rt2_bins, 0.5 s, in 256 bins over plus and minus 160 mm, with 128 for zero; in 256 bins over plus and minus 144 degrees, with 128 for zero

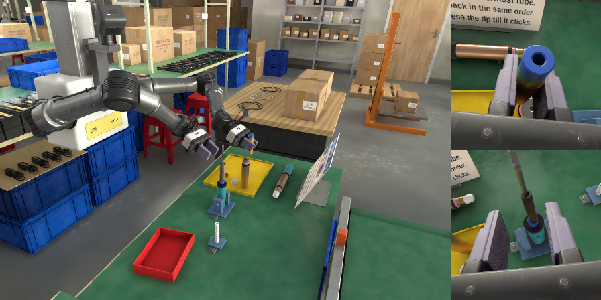R 576 16 975, 89 -18 -42, -20 -98 1, 39. L 678 207 947, 90 -11 -42, -13 -99 0, 18. Base. Camera 1030 -935 1496, -34 83 -44, 92 40 3

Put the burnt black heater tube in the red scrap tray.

0 157 123 120 128 128 128 150 128 128 128 128 128 128 214 128 128 128
